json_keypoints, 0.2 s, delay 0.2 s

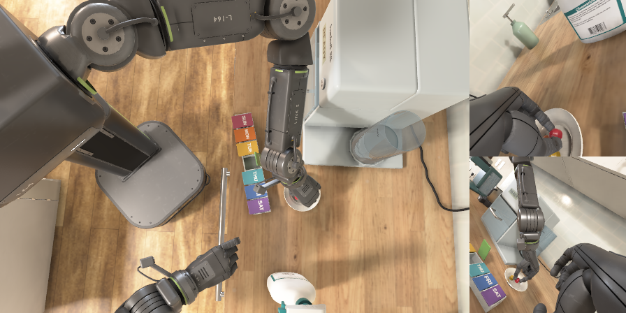R 446 120 182, 8 46 -88, 15 87 47, 25, tips 13 13 90, 13 66 91, 5 37 62, -8 33 55, -18 33 50. L 491 335 36, 2 3 -100, -99 -11 -2, 3, tips 13 -29 104, 13 -51 105, 5 -37 56, -8 -35 50, -18 -34 45. Camera 395 183 906, -11 11 -99, 67 74 1
{"right": {"points": [437.2, 63.9, 287.6, 442.8, 99.9, 171.1, 449.8, 139.4, 192.5], "thumb": [13.4, 13.1, 90.5], "index": [13.2, 65.5, 91.3], "middle": [5.3, 36.7, 62.0], "ring": [-8.5, 33.4, 55.1], "little": [-18.1, 32.8, 50.3]}, "left": {"points": [488.4, 331.5, 156.3, 479.8, 333.8, 36.2, 502.2, 336.3, 36.7], "thumb": [13.0, -28.9, 104.4], "index": [13.2, -51.2, 105.2], "middle": [5.2, -36.9, 55.8], "ring": [-7.9, -34.9, 50.1], "little": [-17.6, -33.8, 45.5]}}

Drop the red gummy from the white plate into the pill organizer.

{"right": {"points": [437.2, 63.7, 287.6, 442.8, 99.8, 171.1, 449.8, 139.2, 192.5], "thumb": [13.0, 12.6, 90.7], "index": [13.0, 65.4, 91.3], "middle": [5.2, 36.7, 61.9], "ring": [-8.5, 33.5, 55.6], "little": [-17.7, 32.6, 50.8]}, "left": {"points": [461.0, 269.2, 174.8, 465.3, 289.5, 56.2, 485.0, 286.5, 58.1], "thumb": [12.8, -34.7, 102.6], "index": [13.9, -45.8, 103.3], "middle": [5.1, -36.9, 55.6], "ring": [-8.0, -34.6, 50.1], "little": [-17.3, -33.8, 45.4]}}
